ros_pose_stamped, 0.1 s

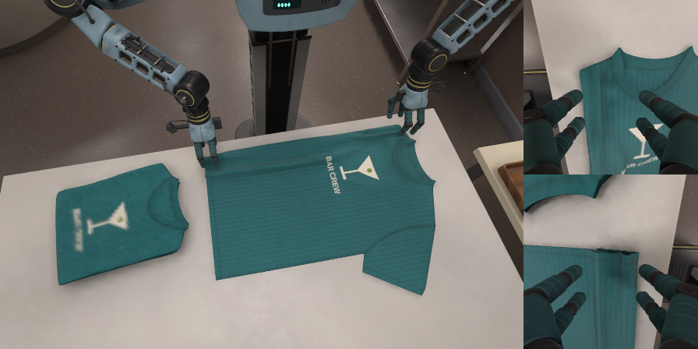R 327 -299 81, 24 -1 -97, -97 0 -24, 63, tips 18 -40 131, 19 40 131, -19 40 131, -19 -39 131. L 326 297 80, 24 0 -97, 97 0 24, 63, tips 19 40 131, 19 -40 131, -19 -40 131, -19 40 131. Base. Camera 769 -214 852, -41 7 -91, 17 98 -1
right_pose: {position: {x: 0.3271, y: -0.2986, z: 0.0814}, orientation: {x: -0.701, y: 0.703, z: -0.088, w: 0.083}}
right_gripper: {position: 0.0633}
right_thumb: {thumb_x: 0.0184, thumb_y: -0.0398, thumb_z: 0.1307}
right_index: {index_x: 0.0186, index_y: 0.0398, index_z: 0.1309}
right_middle: {middle_x: -0.0186, middle_y: 0.0396, middle_z: 0.1309}
right_ring: {ring_x: -0.0186, ring_y: -0.0393, ring_z: 0.1310}
left_pose: {position: {x: 0.3265, y: 0.2969, z: 0.0801}, orientation: {x: 0.703, y: 0.701, z: 0.085, w: 0.086}}
left_gripper: {position: 0.0633}
left_thumb: {thumb_x: 0.0186, thumb_y: 0.0397, thumb_z: 0.1309}
left_index: {index_x: 0.0186, index_y: -0.0397, index_z: 0.1310}
left_middle: {middle_x: -0.0186, middle_y: -0.0396, middle_z: 0.1311}
left_ring: {ring_x: -0.0186, ring_y: 0.0399, ring_z: 0.1308}
base: {forward: 0.0000, left: 0.0000, turn_left: 0.000}

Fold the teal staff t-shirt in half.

right_pose: {position: {x: 0.3513, y: -0.2982, z: 0.1102}, orientation: {x: -0.704, y: 0.707, z: -0.048, w: 0.045}}
right_gripper: {position: 0.0639}
right_thumb: {thumb_x: 0.0184, thumb_y: -0.0399, thumb_z: 0.1307}
right_index: {index_x: 0.0186, index_y: 0.0403, index_z: 0.1308}
right_middle: {middle_x: -0.0186, middle_y: 0.0397, middle_z: 0.1309}
right_ring: {ring_x: -0.0186, ring_y: -0.0397, ring_z: 0.1310}
left_pose: {position: {x: 0.3516, y: 0.2975, z: 0.1095}, orientation: {x: 0.707, y: 0.704, z: 0.046, w: 0.046}}
left_gripper: {position: 0.0636}
left_thumb: {thumb_x: 0.0186, thumb_y: 0.0396, thumb_z: 0.1308}
left_index: {index_x: 0.0186, index_y: -0.0402, index_z: 0.1309}
left_middle: {middle_x: -0.0186, middle_y: -0.0399, middle_z: 0.1311}
left_ring: {ring_x: -0.0186, ring_y: 0.0402, ring_z: 0.1308}
base: {forward: 0.0000, left: -0.0001, turn_left: 0.000}
